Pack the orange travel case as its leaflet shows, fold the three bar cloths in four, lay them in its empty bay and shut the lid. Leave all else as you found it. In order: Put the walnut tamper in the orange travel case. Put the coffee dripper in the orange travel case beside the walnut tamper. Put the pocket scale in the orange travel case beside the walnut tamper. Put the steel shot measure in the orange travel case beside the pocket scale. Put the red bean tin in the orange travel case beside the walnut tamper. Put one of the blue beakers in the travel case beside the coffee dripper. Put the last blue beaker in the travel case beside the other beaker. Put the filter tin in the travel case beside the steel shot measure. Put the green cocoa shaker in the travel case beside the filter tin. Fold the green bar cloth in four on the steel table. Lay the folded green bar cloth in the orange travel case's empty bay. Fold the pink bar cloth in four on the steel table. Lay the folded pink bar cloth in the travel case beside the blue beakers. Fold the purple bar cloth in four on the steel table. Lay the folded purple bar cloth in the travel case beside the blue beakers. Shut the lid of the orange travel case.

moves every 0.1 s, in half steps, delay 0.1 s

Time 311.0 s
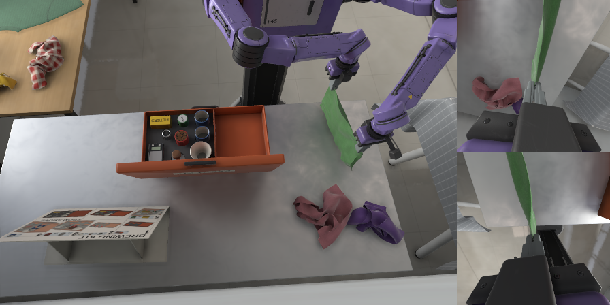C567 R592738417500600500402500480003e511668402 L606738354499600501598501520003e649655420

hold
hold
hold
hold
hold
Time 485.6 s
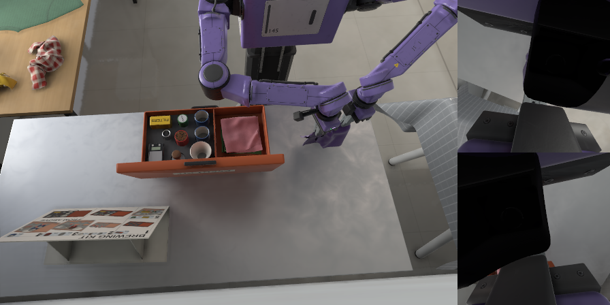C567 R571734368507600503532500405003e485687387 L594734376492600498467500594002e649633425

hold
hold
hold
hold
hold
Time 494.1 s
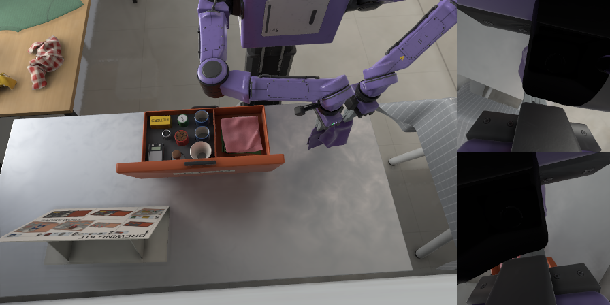C567 R570728369508600503532500405003e485683387 L594727377492600498467500594002e654634428

hold
hold
hold
hold
hold
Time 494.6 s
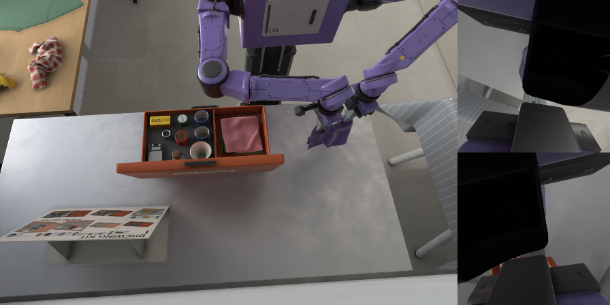C567 R570728369508600503532500405003e485683387 L594727377492600498467500594002e654634428

hold
hold
hold
hold
hold
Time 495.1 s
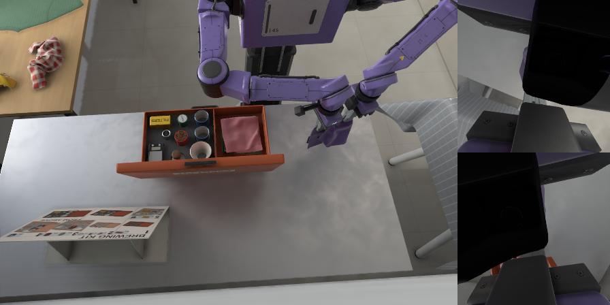C567 R570728369508600503532500405003e485683387 L594727377492600498467500594002e654634428

hold
hold
hold
R490498501500502500500 L492498499500502500500
R480496502500504500500 L480496498500504500500
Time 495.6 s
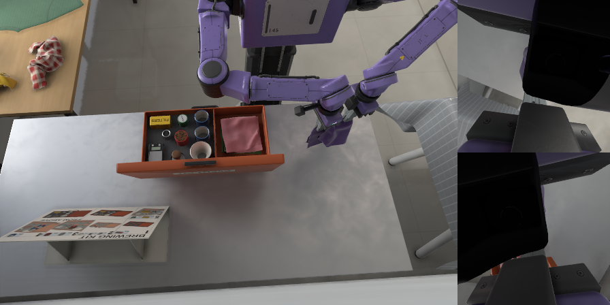C567 R570728369508600503532500405003e485683387 L594727377492600498467500594002e654634428

R464494503500508500500e468498502 L466494497500508500500
R452494504500510502500e454496504 L452494496500510500500
R438492503500512502500e441498508 L438492495500514500500
R425490504500514502500e433496511 L426492492500516500500
R419490506500516500500 L420492492500516500500
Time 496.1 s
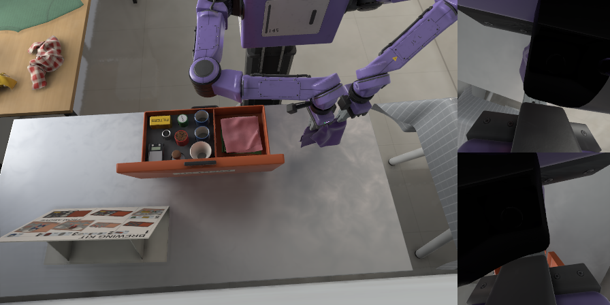C567 R562727369508600502526500404003e475682388 L586726376492600498473500596002e647632423

R415492506500516500500 L416492492500516500500
R415492504500514500500 L416492492500514500500
R416494502500514502500 L416492492500514500500e440506465
R416494500500512502500 L417494490500512502500
R416496498502512502500e429504533 L417496488500512502500
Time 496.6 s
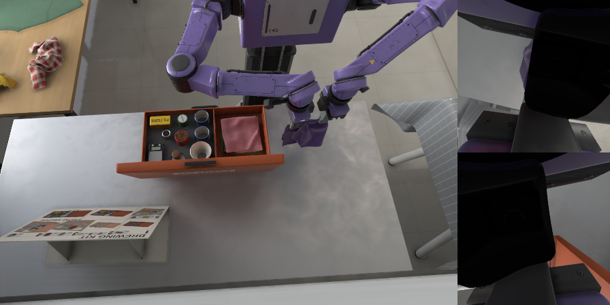C567 R545725370508600501516499401003e459680392 L569725374493600499484499599002e634632415

R416496496502510500500 L417498488500510502500
R416498494502510500500 L417498488500510500500
R416498494500508500500 L415500487500510500500
R416498494500508500500 L417498488500508500500e436518475
R416498494500508502500 L417498488498508502500
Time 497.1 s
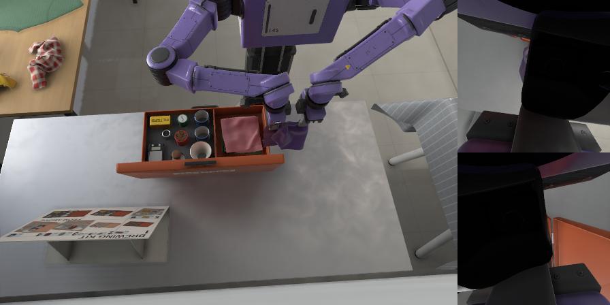C567 R527724369508600501509500400003e445681400 L552724371493600500491499600002e620634409

R416500494500508502500 L419498488498506502500
R416500492e446502548 L417500488500506502500
R417500490500504500500e448508550 L417502488
R417502488e454508549 L415502487
R417502488e460506547 L419502488
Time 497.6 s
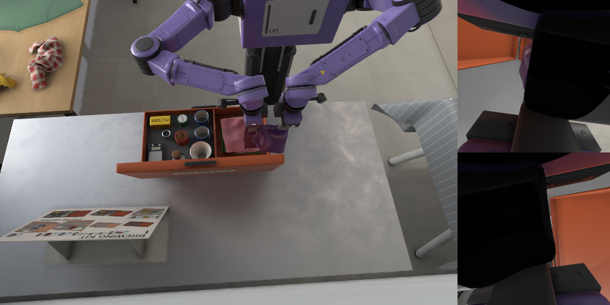C567 R510724367508600500505500400003e434681410 L535724368492600501495499600002e606639405

R425502488 L427502488
R437502489 L436502491
R450502492 L450502492
R464500493 L464500493
R478500496 L478500496
